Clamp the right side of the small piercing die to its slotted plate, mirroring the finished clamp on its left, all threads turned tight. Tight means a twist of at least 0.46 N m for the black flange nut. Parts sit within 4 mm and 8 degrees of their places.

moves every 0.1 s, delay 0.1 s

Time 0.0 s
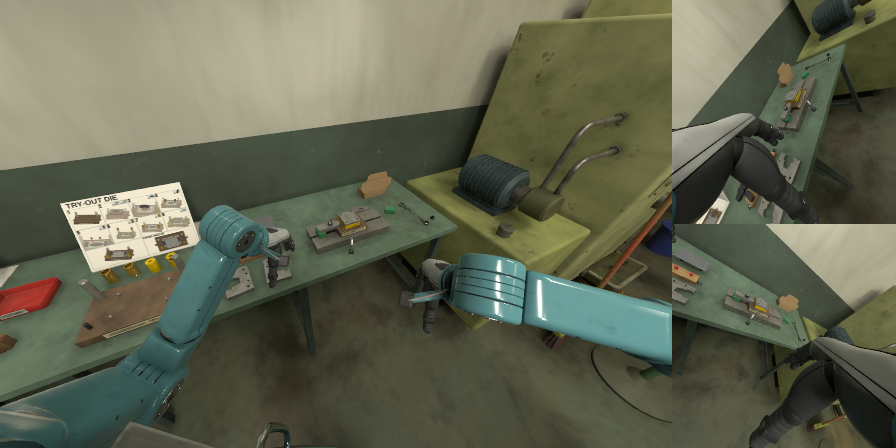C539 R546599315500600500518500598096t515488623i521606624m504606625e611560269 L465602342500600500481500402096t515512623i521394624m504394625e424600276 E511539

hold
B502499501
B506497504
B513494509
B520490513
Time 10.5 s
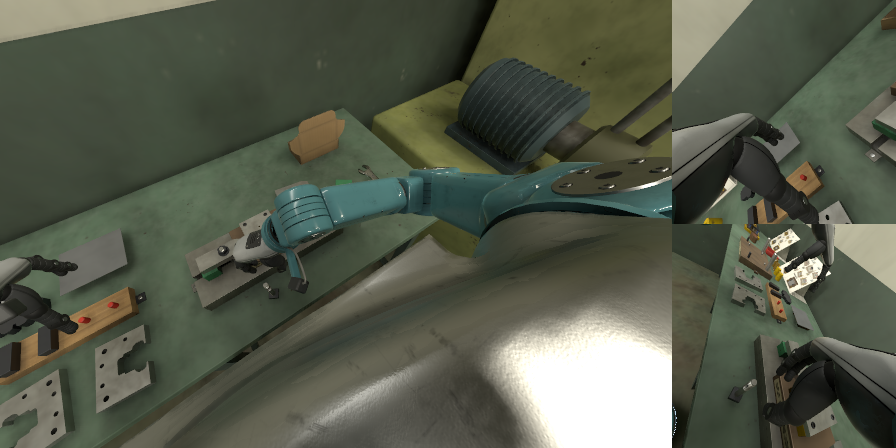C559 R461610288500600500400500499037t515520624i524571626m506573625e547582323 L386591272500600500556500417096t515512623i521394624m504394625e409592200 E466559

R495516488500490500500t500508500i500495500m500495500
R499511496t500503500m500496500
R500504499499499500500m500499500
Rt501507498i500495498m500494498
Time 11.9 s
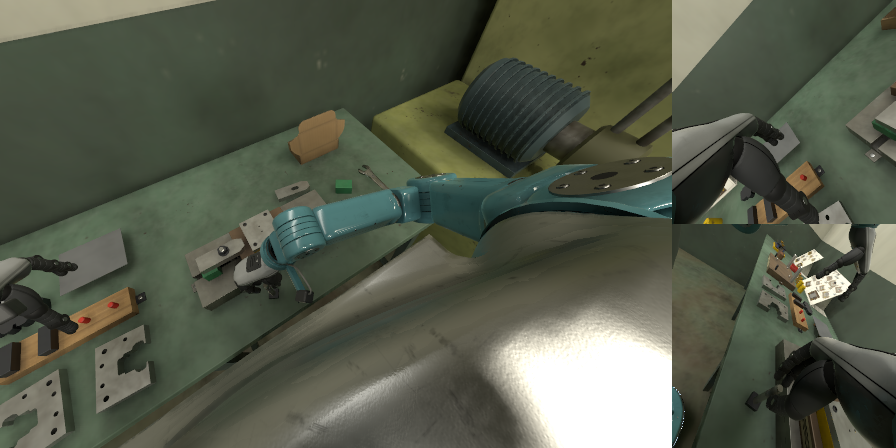C559 R460624285501600500401501489023t515528625i524566625m506566625e549585320 L386591272500600500556500417096t515512623i521394624m504394625e409592200 E466559

R500526500
R500519500
R500510500
hold
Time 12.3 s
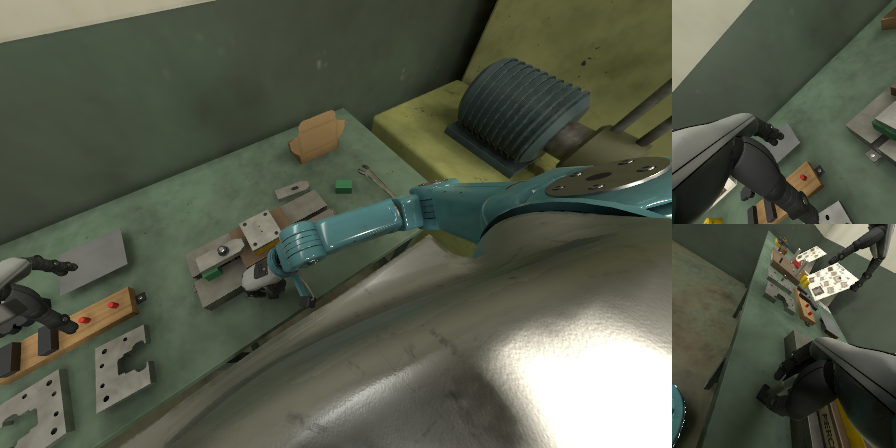C559 R460631285501600500401500489023t515528625i524566625m506566625e550587318 L386591272500600500556500417096t515512623i521394624m504394625e409592200 E466559

hold
Rt500503500i500497500m500497500
Rt500506500i500495500m500495500
Ri500495500m500495500
Rt500505500i500495500m500495500
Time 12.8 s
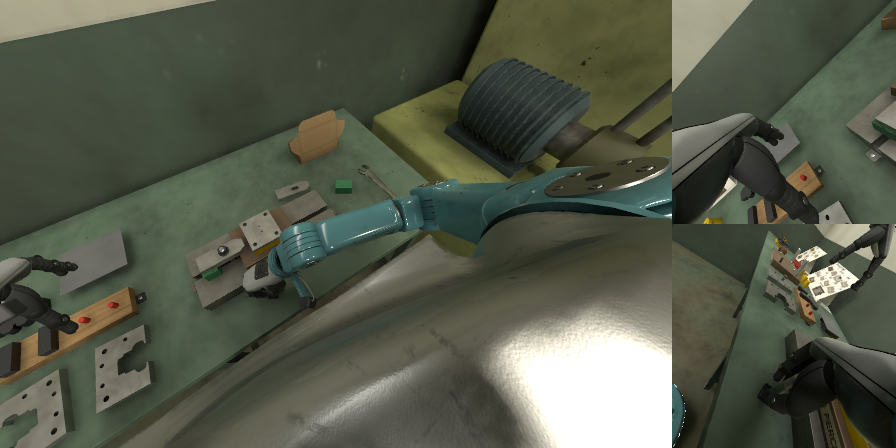C559 R460631285500600500401500489014t515532625i524562626m506562625e550587318 L386591272500600500556500417096t515512623i521394624m504394625e409592200 E466559

Rt500505500i500495500m500495500
Rt500505500i500494500m500495500
Rt500505500i500494500m500495500
Rt499500500i500494500m500494500
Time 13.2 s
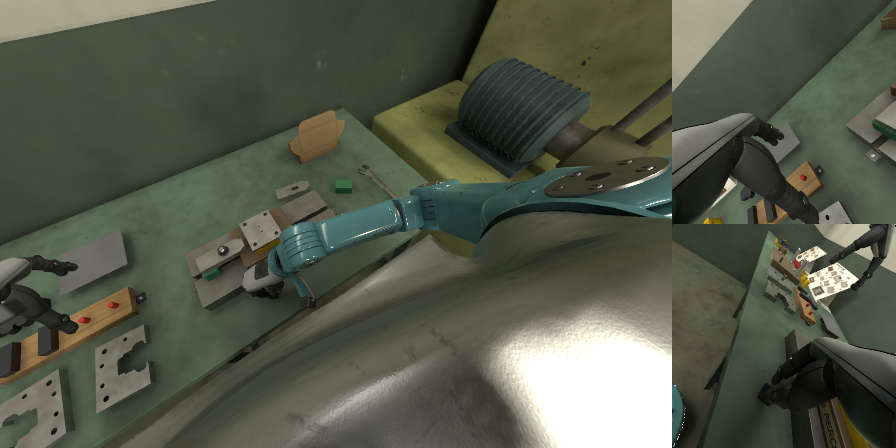C559 R460631285500600500401500489005t515536625i524556626m506556626e550587318 L386591272500600500556500417096t515512623i521394624m504394625e409592200 E466559

Rt500504499i499498499m500498499
Rt500509497i499497498m500497498
Rt501514495i499497498m500497497
Ri499496498
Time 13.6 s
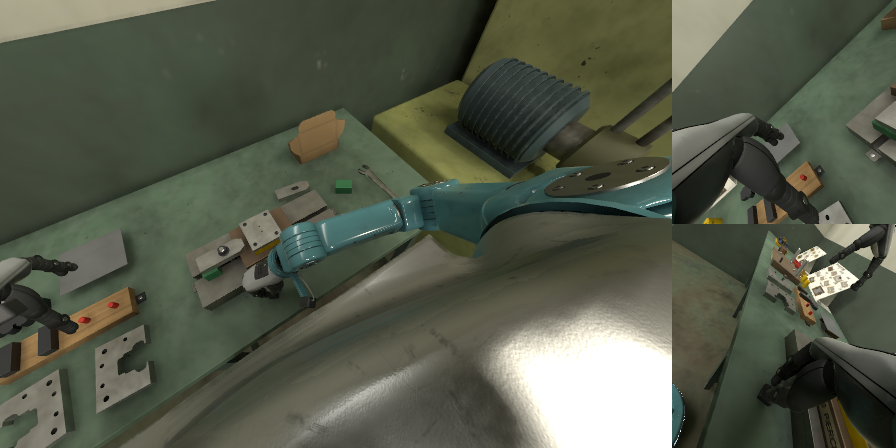C559 R460631285500600500401500489003t515538624i524555626m506556626e550587318 L386591272500600500556500417096t515512623i521394624m504394625e409592200 E466559

Rt501512496i499494498m500494497
Rt501510497
hold
hold
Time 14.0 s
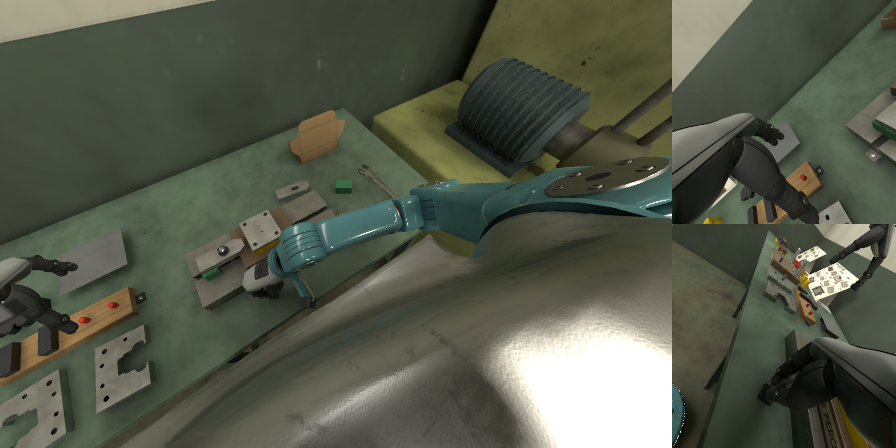C559 R460631285500600500401500489003t516538624i525555626m507556625e550587318 L386591272500600500556500417096t515512623i521394624m504394625e409592200 E466559

R500489500
R502478503500501501500
R508472514500506501500
R515472524499511501500
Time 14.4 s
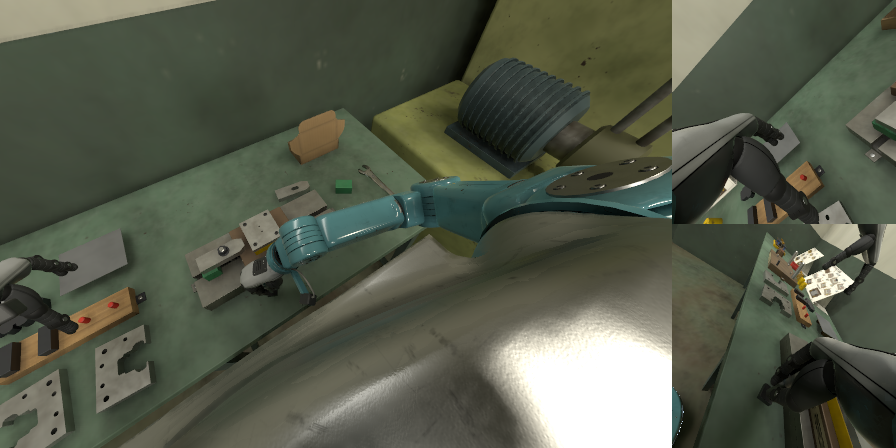C559 R462624288499600500400499493002t516538624i525555626m507556625e552585320 L386591272500600500556500417096t515512623i521394624m504394625e409592200 E466559

R519473531498514502500
R521476534498515503500
R522478535498516502500
R523480536498517502500
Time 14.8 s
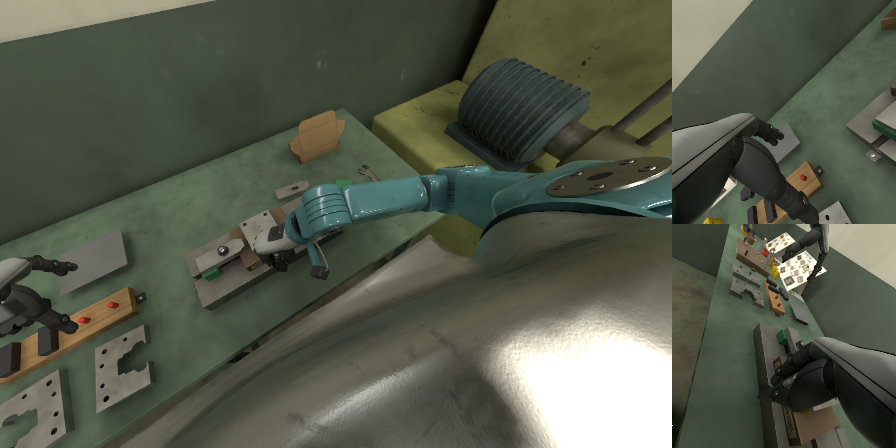C559 R470613302495600497401496515002t516538624i525555626m507556625e564579324 L386591272500600500556500417096t515512623i521394624m504394625e409592200 E466559

R523486538497517502500
R524492539497518502500e533481503
R525498539497518501500
R525503539497518502500
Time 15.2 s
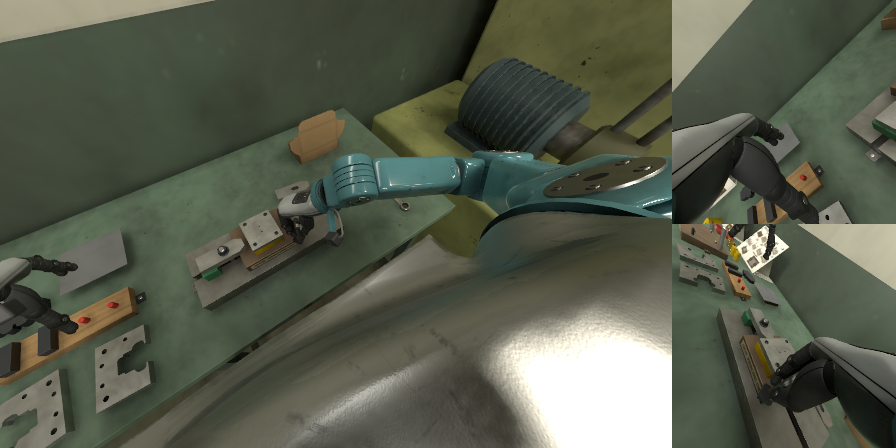C559 R480609318492599494409495541002t516538624i525555626m507556625e578571325 L386591272500600500556500417096t515512623i521394624m504394625e409592200 E466559

R524507540496518502500
R525509540496518501500
R524510539496518501500
R524511539496518501500
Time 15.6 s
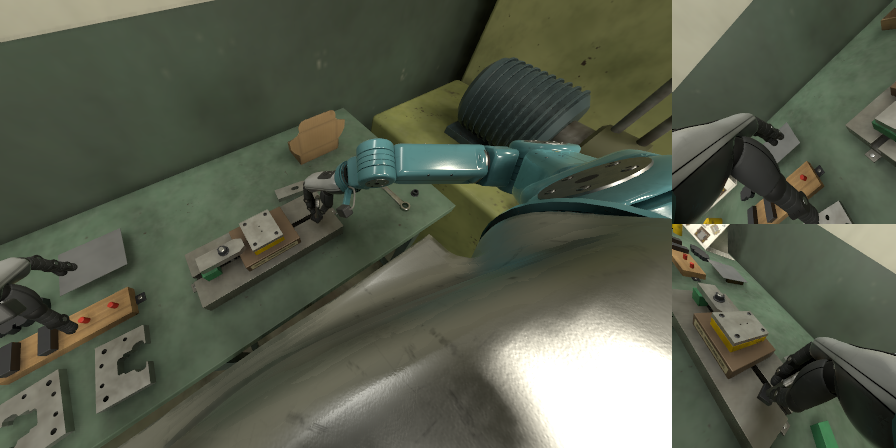C559 R491613337487599490425497566002t516538624i525555625m507556625e589565323 L386591272500600500556500417096t515512623i521394624m504394625e409592200 E466559

R524512538496518501500
R523515536497516501500
R518519528498513501500
R512522519498509500500
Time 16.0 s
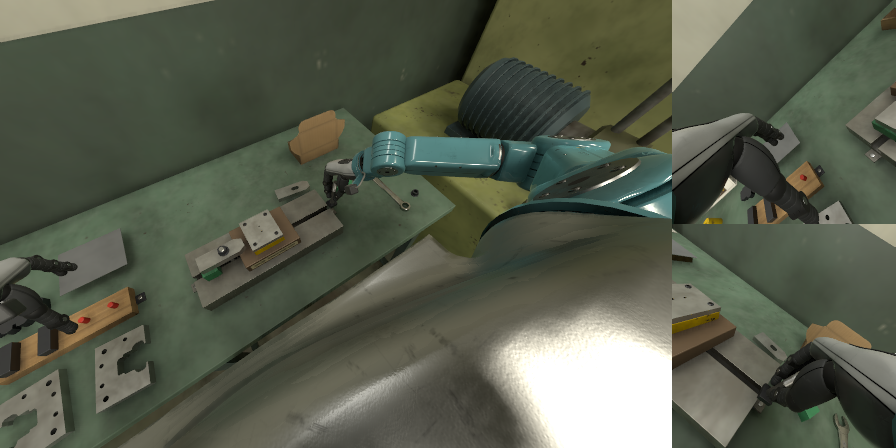C559 R499620351483598488441499581002t516538624i525555625m507556625e593563321 L386591272500600500556500417096t515512623i521394624m504394625e409592200 E466559

R506522509
R502518503500501500500
R500511500
Rt502511497
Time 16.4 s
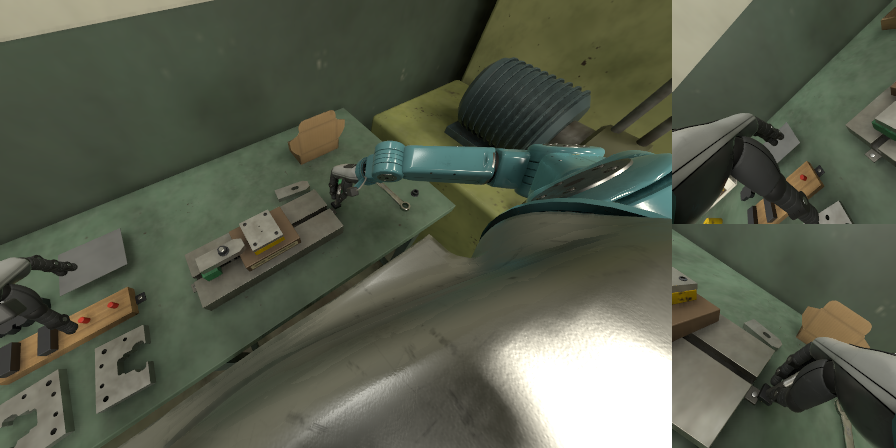C559 R500627353483598488443500582002t516538624i525555625m507556625e592565320 L386591272500600500556500417096t515512623i521394624m504394625e409592200 E466559

hold
hold
hold
R498500497501503500500
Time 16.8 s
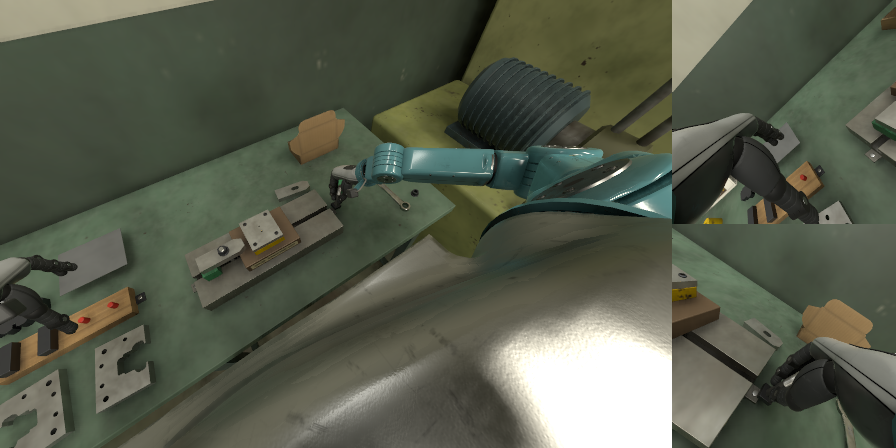C559 R500627353483598488443500582002t516538625i525555626m507556625e592565320 L386591272500600500556500417096t515512623i521394624m504394625e409592200 E466559

R495500494501505501500
R493499493501505501500e496506499
R493499494
R494500495501501500500
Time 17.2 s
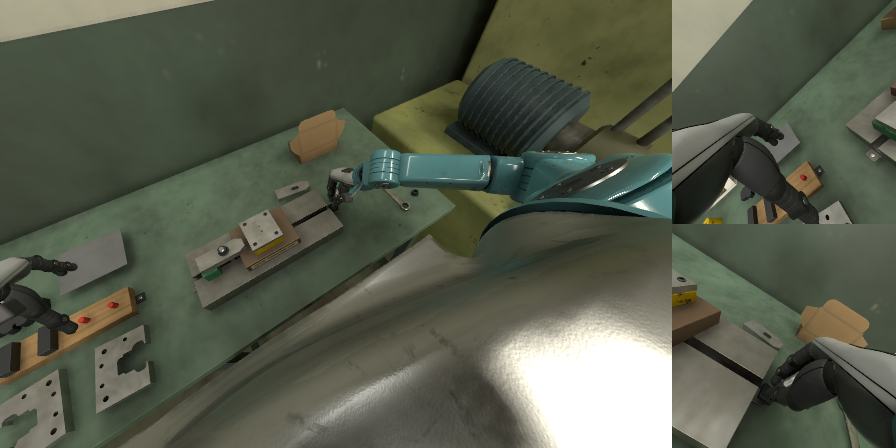C559 R498626350481598491448498585002t516538625i525555626m507556625e591568319 L386591272500600500556500417096t515512623i521394624m504394625e409592200 E466559

R494501495
R494500496
R494499496
R495499496
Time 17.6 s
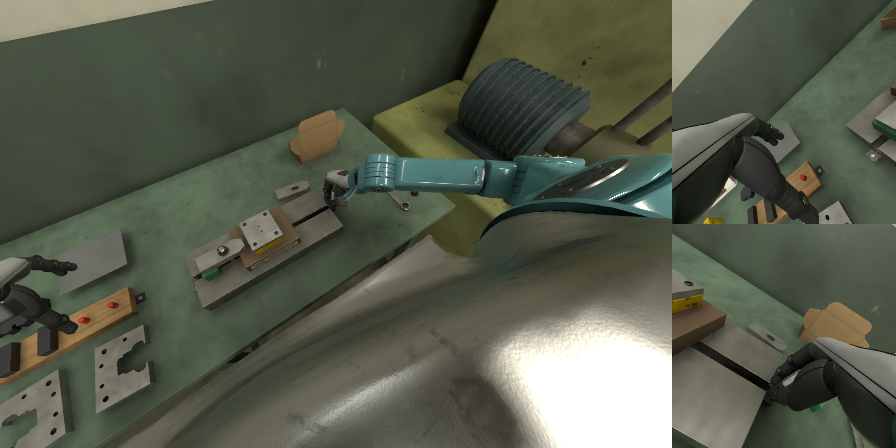C559 R496627349481598491448498586002t516538625i525555626m507556625e589570319 L386591272500600500556500417096t515512623i521394624m504394625e409592200 E466559

R495500496
R496500497
hold
hold
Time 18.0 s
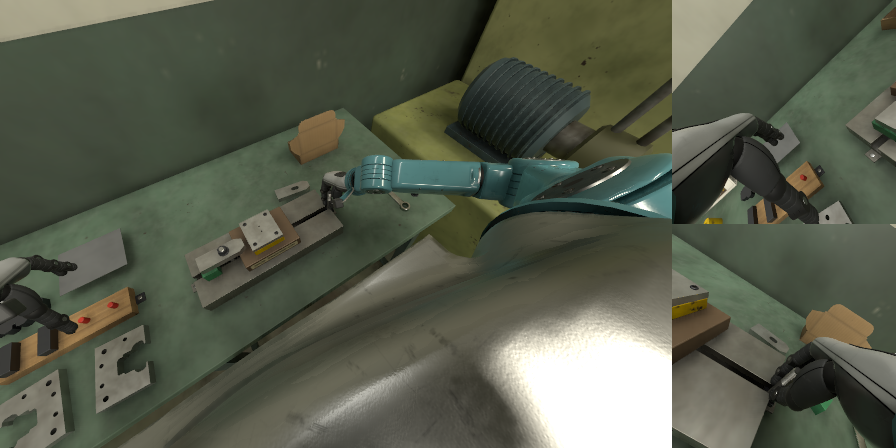C559 R494626348481598492448498586003t517538625i525555626m507556625e588571319 L386591272500600500556500417096t515512623i521394624m504394625e409592200 E466559

hold
R492500495
R484499489
R479499486
R478500486
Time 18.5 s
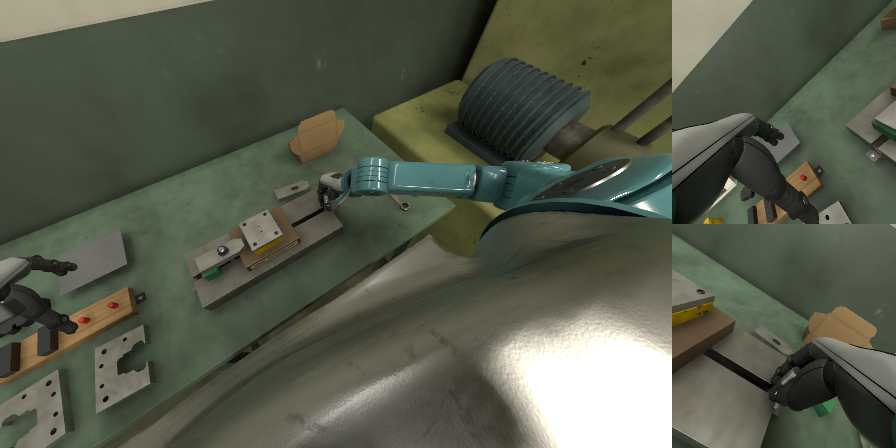C559 R490626345482598491448498586003t517538625i525555626m507556625e584575318 L386591272500600500556500417096t515512623i521394624m504394625e409592200 E466559

R478500486
R479500486
R479500486
R479500486
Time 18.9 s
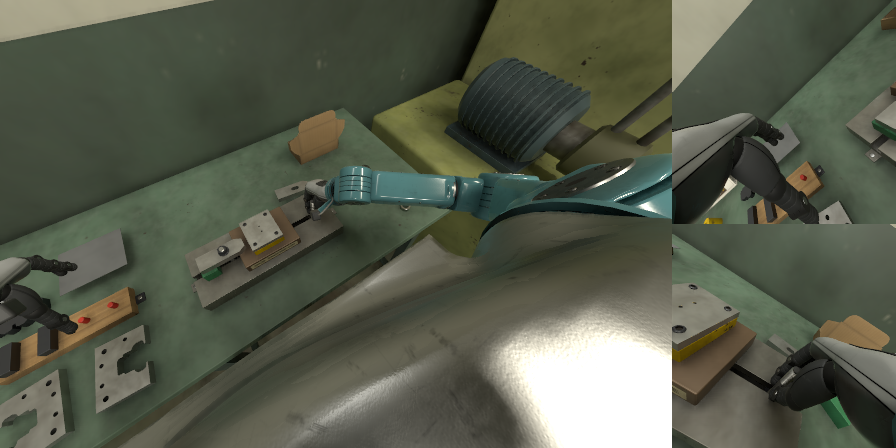C559 R481626339482598491448498585003t517538625i525555626m507556625e575582317 L386591272500600500556500417096t515512623i521394624m504394625e409592200 E466559

R480500486
R483500488
R490500493
hold
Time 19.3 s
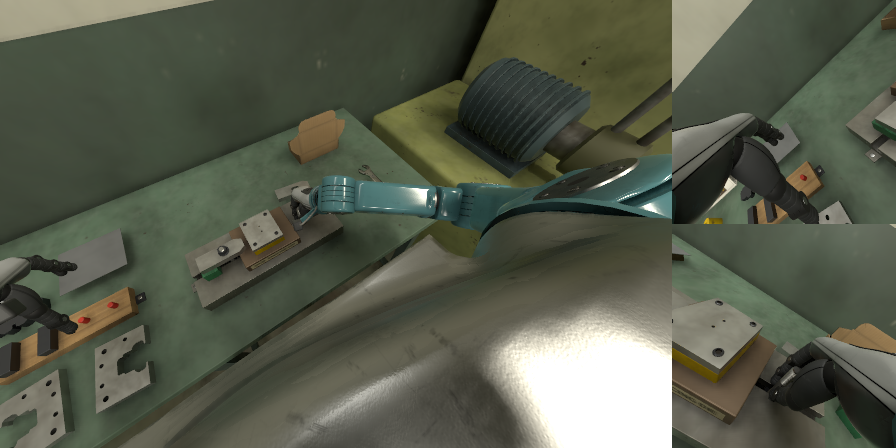C559 R473626333482598492448498586003t517538625i525555626m507556625e569586316 L386591272500600500556500417096t515512623i521394624m504394625e409592200 E466559

R499500500
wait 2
R501500500
R501500501
R501500501t500511496i497493497
Re502496503
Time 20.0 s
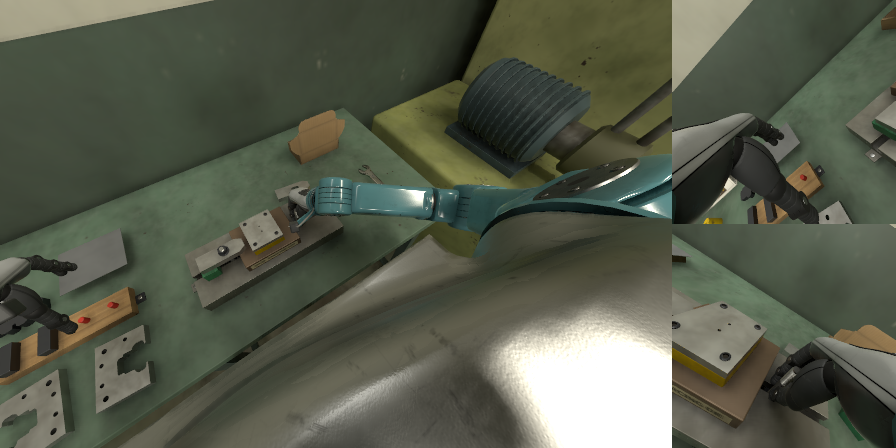C559 R473626333481598491448498585003t517538625i525555626m507556625e569585316 L386591272500600500556500417096t515512623i521394624m504394625e409592200 E466559

hold
hold
R502500501
R503500502
hold
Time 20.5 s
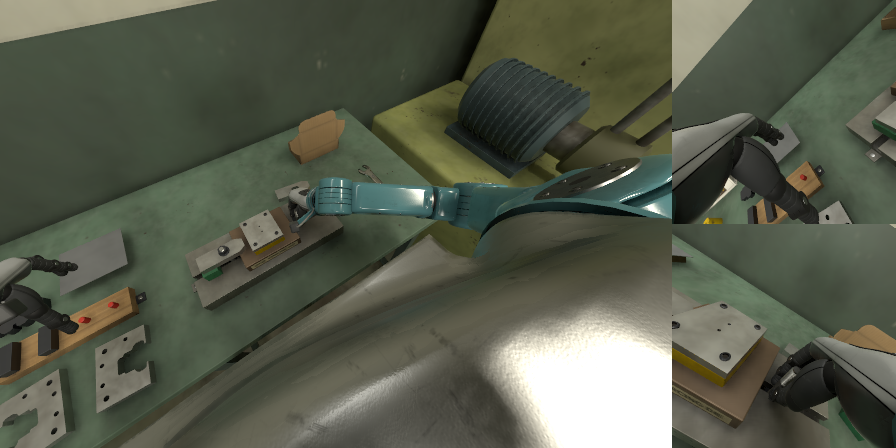C559 R473626333481598491448498585003t517538625i524556626m507556625e569585316 L386592272500600500556500417096t515512623i521394624m504394625e409592200 E466559

hold
R504500503
R505500503
hold
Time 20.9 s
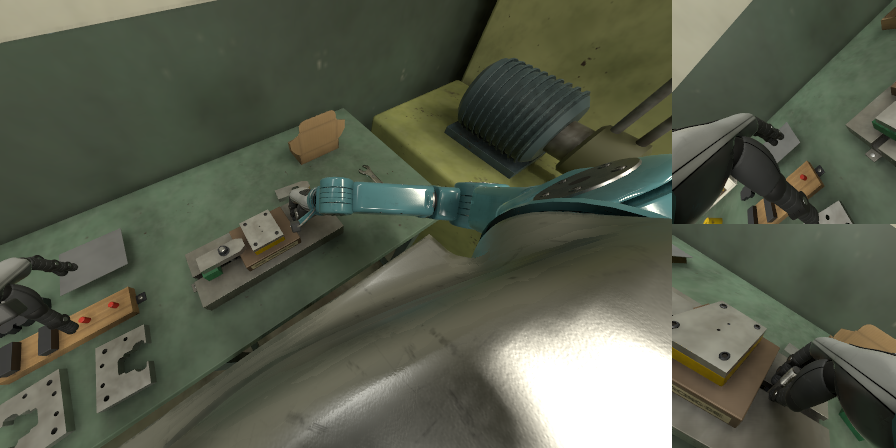C559 R474626333481598491448498585002t517538624i524557626m507554624e570585317 L386592272500600500556500417096t515512623i521394624m504394625e409592200 E466559

R504500503t499511496m500497499
hold
Rm500501501
hold
R502500502
R500500502t500507498i498493498
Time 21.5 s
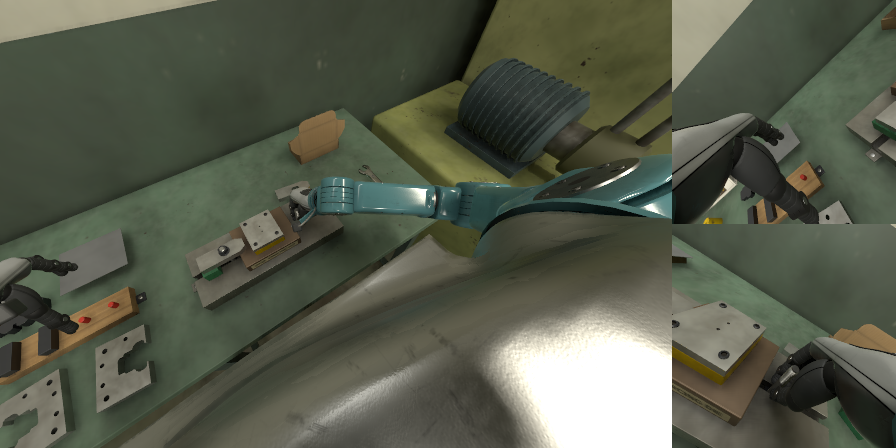C559 R474626333481598491448498585001t516539624i524558626m506552624e570585317 L386592272500600500556500417096t515512623i521394624m504394625e409592200 E466559

Rt500502499i499497499
Rt500499500i500501500
Rt500499500i500501500m500502500
R500500500t500499500i500502500m500503500
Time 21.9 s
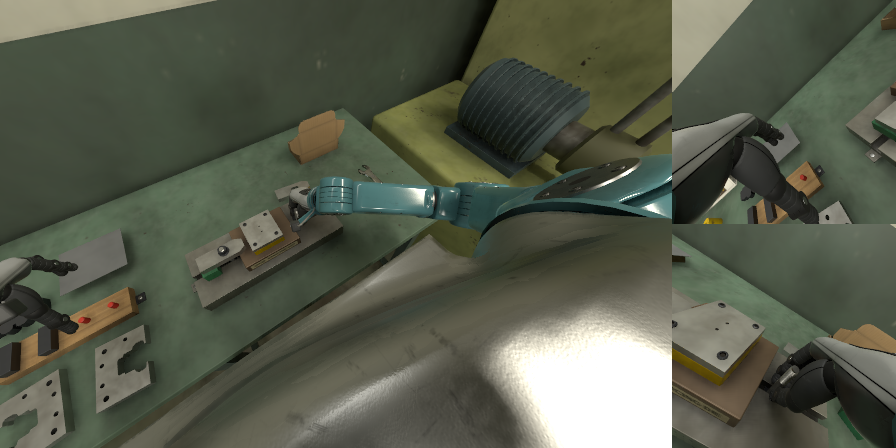C559 R474626334481598491448498585004t516537624i525559626m506553624e569585316 L386592272500600500556500417096t515512623i521394624m504394625e409592200 E466559

Rt500498500i500502500m500504500
Rt500495499i500505499m500507500
R500500500t500492500i499506499m500510501
Ri499504499
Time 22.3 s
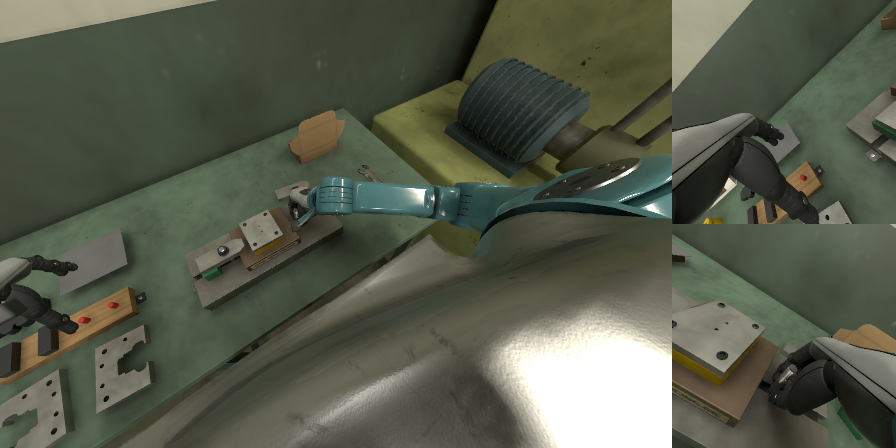C559 R474626334481598491448498585014t516532624i524564626m506560624e569585316 L386591272500600500556500417096t515512623i521394624m504394625e409592200 E466559

hold
Rt499499500m500502500
hold
R500499500500500499500
R500495500502500495500
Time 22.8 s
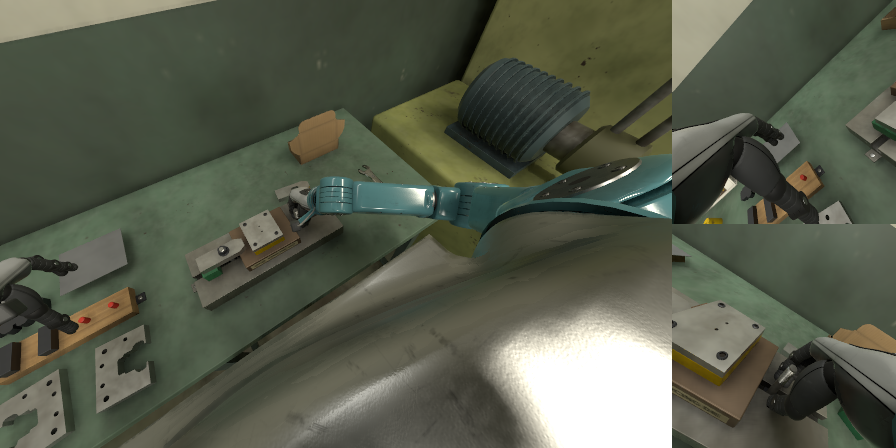C559 R474626334482598491448498586022t515529624i524566625m506565625e569585317 L386591272500600500556500417096t515512623i521394624m504394625e409592200 E466559

R499489500505500490500
R498483499506500487500
R497476498505500488500
R501465502503497493500
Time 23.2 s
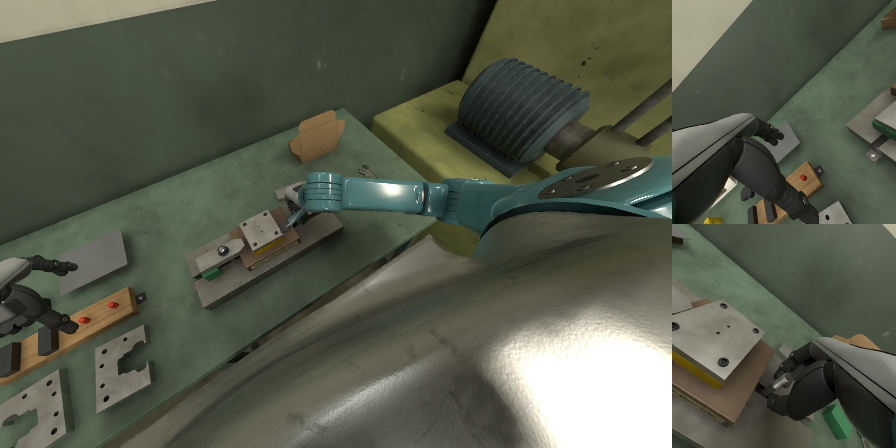C559 R474619334497600499448499585022t515529624i524566625m506565625e560584320 L386592272500600500556500417096t515512623i521394624m504394625e409592200 E466559

R507460509501493497500t500497500i500503500m500503500
R519476523500483499500t500491500i500508500m500509500
R529497536500472499500t500486500i500513500m500514500
R535511542499467500500t500483500i500517500m500517500
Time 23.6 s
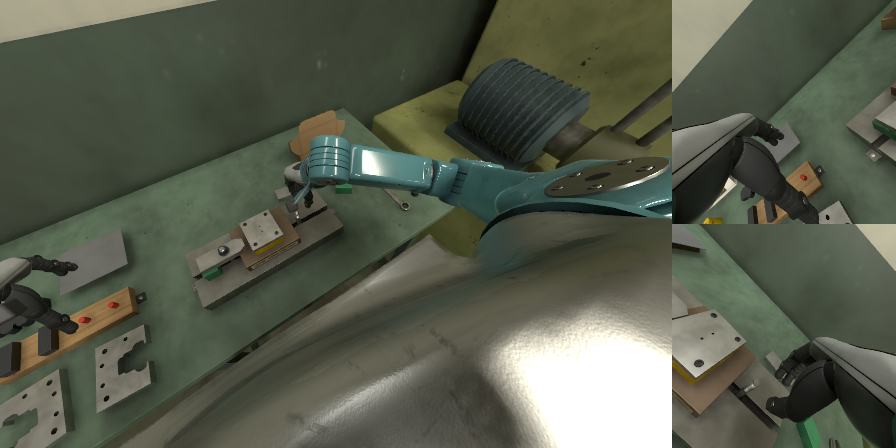C559 R483610345501600500424501566042t515519624i524576625m506576625e570574326 L386591272500600500556500417096t515512623i521394624m504394625e409592200 E466559

R535517542499467501500t500485500i500514500m500514500
R533518541499469501500i500509500
R532517540500471501500e518473506
R531517539500473501500e507481506
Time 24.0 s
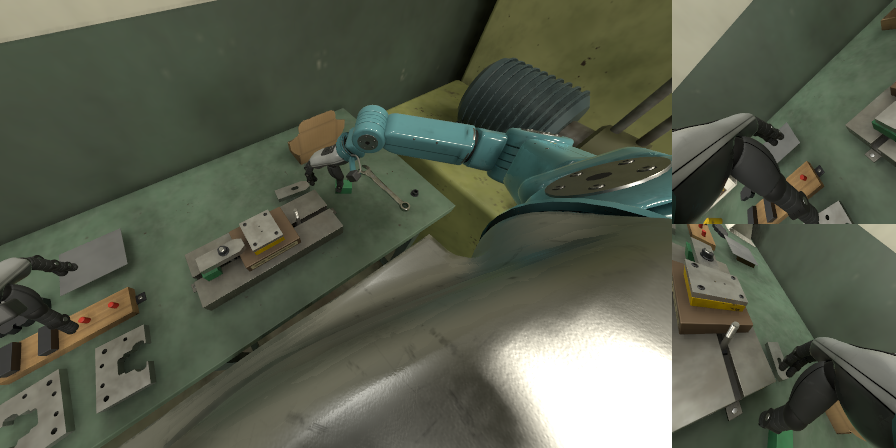C559 R495617360501600499405501531065t515507624i524587625m506587625e584561328 L386591272500600500556500417096t515512623i521394624m504394625e409592200 E466559

R531517537500474501500
R523517527500479501500
R512516515501487501500
R504512506501494500500
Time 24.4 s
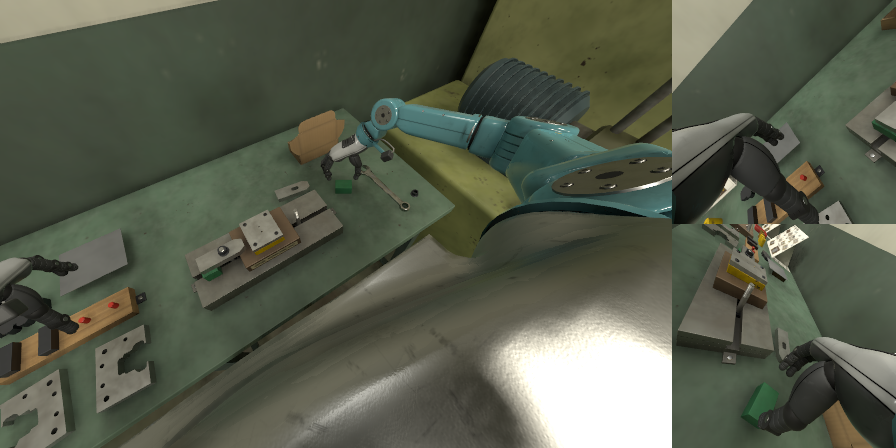C559 R504624372500600500400500502066t515506624i524587625m506587625e582561329 L386592272500600500556500417096t515512623i521394624m504394625e409592200 E466559

hold
hold
R500500500500500500500
hold
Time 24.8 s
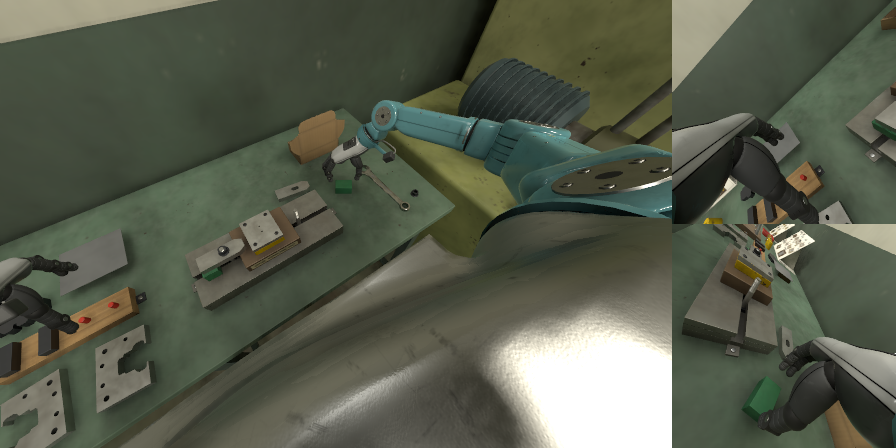C559 R504625372500600500400500500066t515506624i524587625m506587625e581562330 L386592272500600500556500417096t515512623i521394624m504394625e409593200 E466559

hold
R501507501
R502514502
R501518501
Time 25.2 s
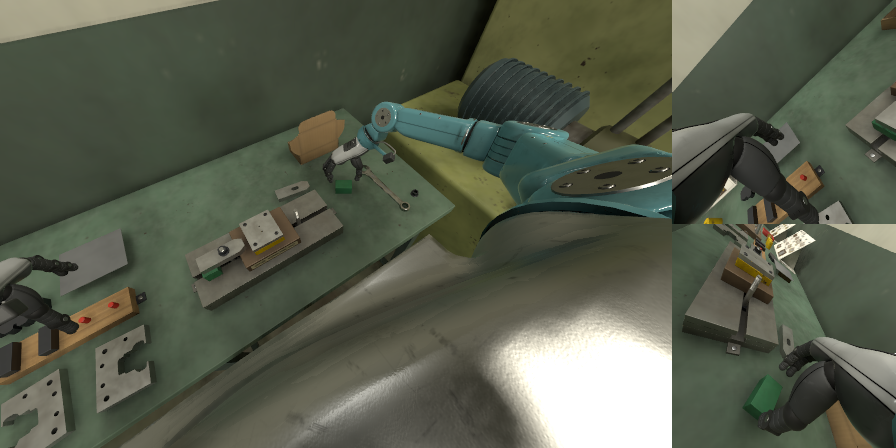C559 R505628373500600500400500500066t515506624i524587625m506587625e580563329 L386592272500600500556500417096t515512623i521394624m504394625e409593200 E466559

R500518500
R500516499
R500512500
R500506500
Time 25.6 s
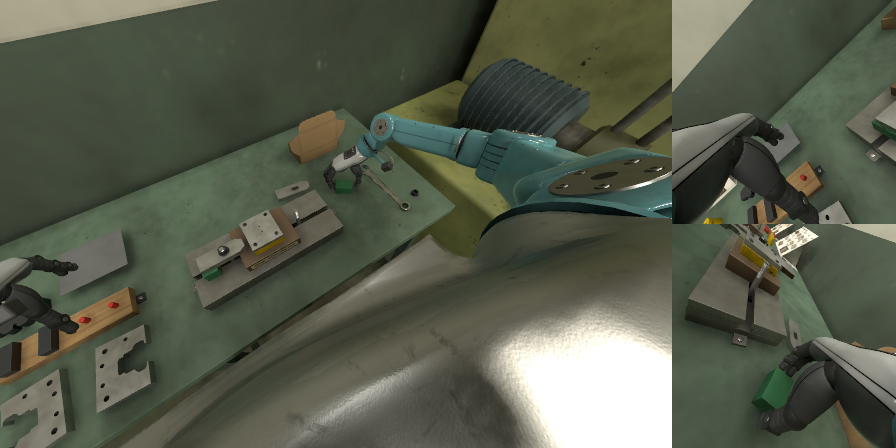C559 R505635373500600500400500500066t515506624i524587625m506587625e578566328 L386592272500600500556500417096t515512623i521394624m504394625e409592200 E466559

R500502500
hold
Rt500504500i500497500m500497500
Rt500506500i500495500m500495500
Ri500495500
Rt500505500i500495500m500495500
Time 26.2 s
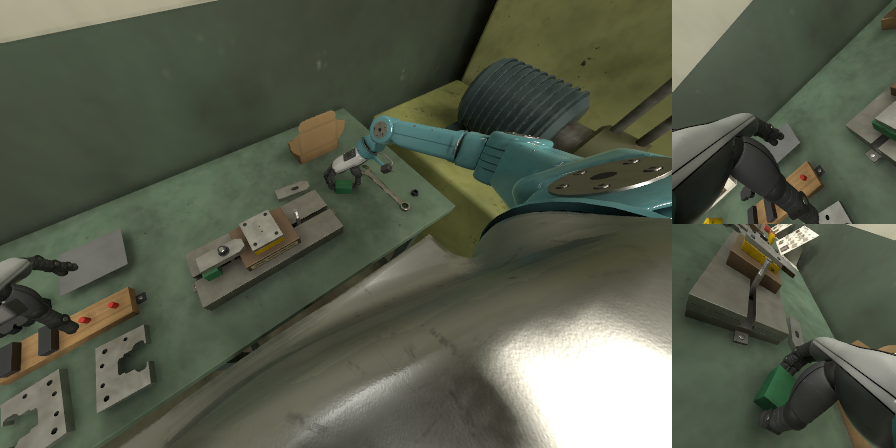C559 R505635373500600500400500500058t515510624i524584625m506584625e578567328 L386592272500600500556500417096t515512623i521394624m504394625e409593200 E466559

Rt500504500i500495500m500495500
Rt500504500i500495500m500495500
Rt500504500i500501500m500501500
Rt500504500i500498500m500498500
Rt501515498i499493499m500493498
Rt502523495i499487498m500487497
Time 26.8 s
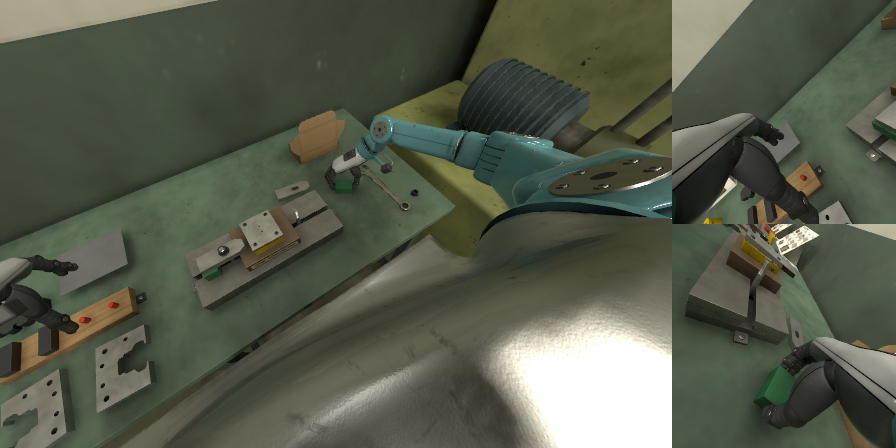C559 R505636373500600500400500500048t515516624i524579625m506579625e578567328 L386592272500600500556500417096t515512623i521394624m504394625e409592200 E466559

Rt502525495i499486498m500487497
Rt502526494i499485498m499485497
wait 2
R500489500
R498479498500502500500
R491472490500510500500
R485471479500518499500
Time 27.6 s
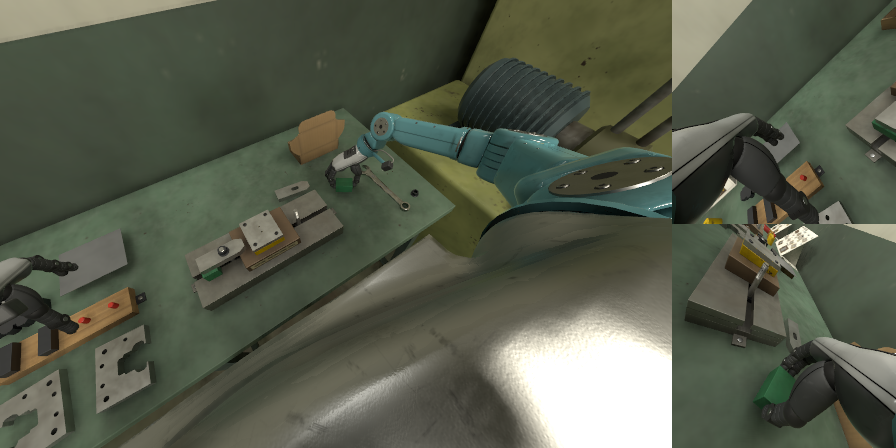C559 R504630372500600500400500503048t515516624i524579625m506579625e581563328 L386592272500600500556500417096t515512623i521394624m504394625e409592200 E466559

R480475472500524500500
R478481469500527501500
R477487468500527501500
R477490469500527500500
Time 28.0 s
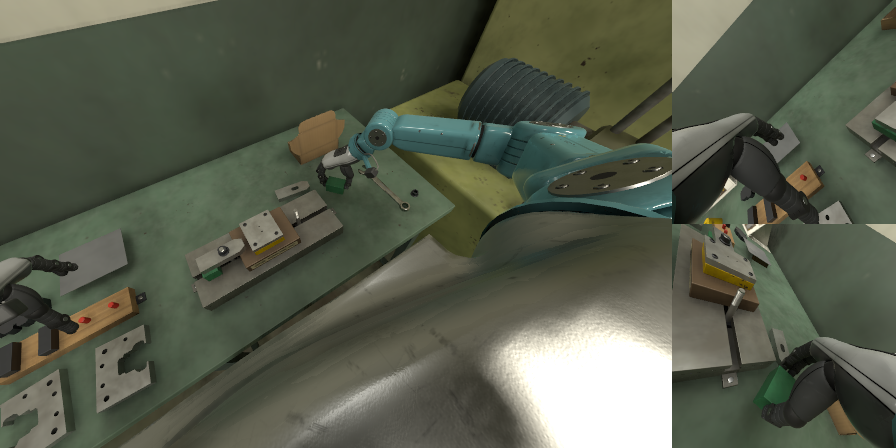C559 R495621358501600500409501541048t515516624i524579625m506579625e585562327 L385592272500600500556500417096t515512623i521394624m504394625e409592200 E466559

R477493469500528500500
R478494470500528501500
R480496472500526501500
R483498476500523500500
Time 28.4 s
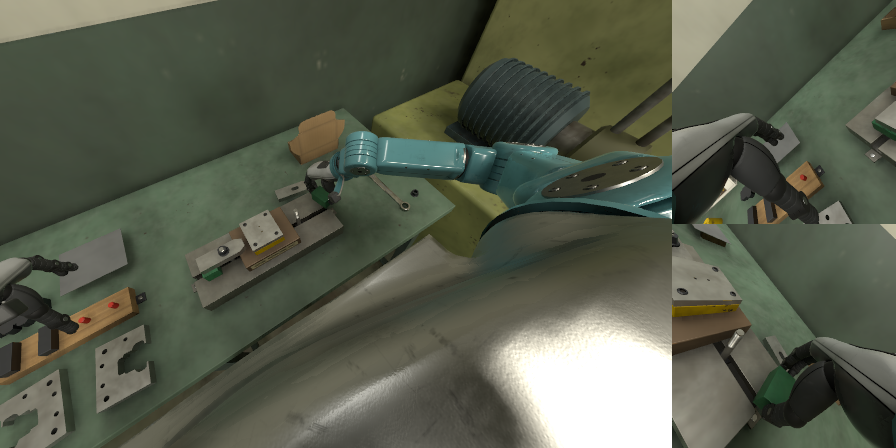C559 R486619345500600500432500574048t515516624i524579625m506579625e576574324 L386592272500600500556500417096t515512623i521394624m504394625e409592200 E466559

R488504484500515500500
R494510492500507500500
R499509497e497503499
hold
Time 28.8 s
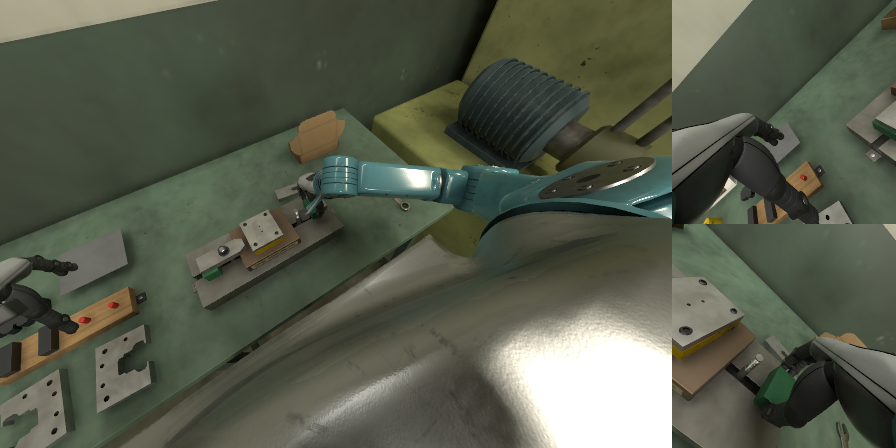C559 R483622341500600500444500583048t515516624i524579625m506579625e571579321 L386592272500600500556500417096t515512623i521394624m504394625e409593200 E466559

hold
hold
hold
R500502500
R500505500501499500500
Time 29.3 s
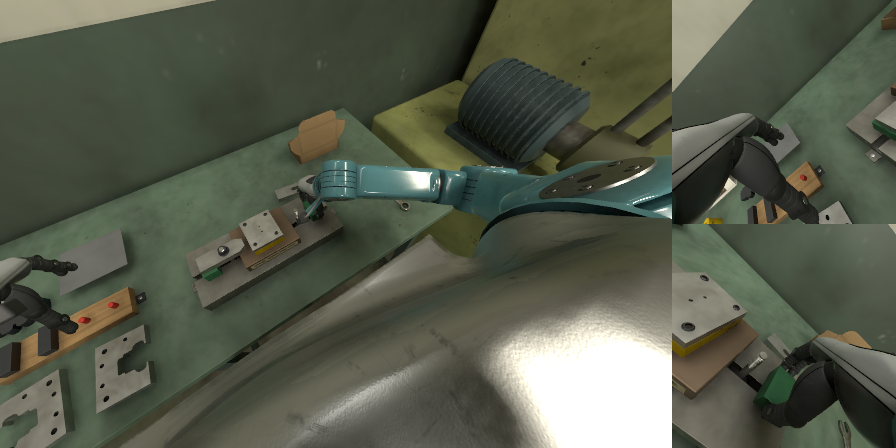C559 R483622341500600500444500583048t515516624i524579625m506579625e571579322 L386591272500600500556500417096t515512623i521394624m504394625e409592200 E466559

R499506500
R499506500501499500500t500520496i499490498m500490497
Rt500507499i500496499m500496499
Rt500499500i500501500m500501500
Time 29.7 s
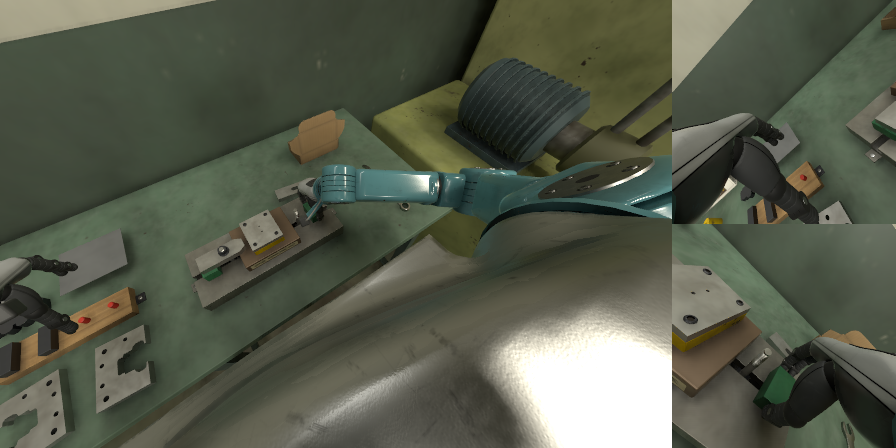C559 R483625341500600501442499582048t515515624i523579625m506579625e571580321 L386591272500600500556500417096t515512623i521394624m504394625e409592200 E466559

Rt500499500i500501500m500501500
Rt500499500i500502500m500502500
Rt500498500i500502500m500502500
Rt500494500i500506500m500505500
Rm500505500
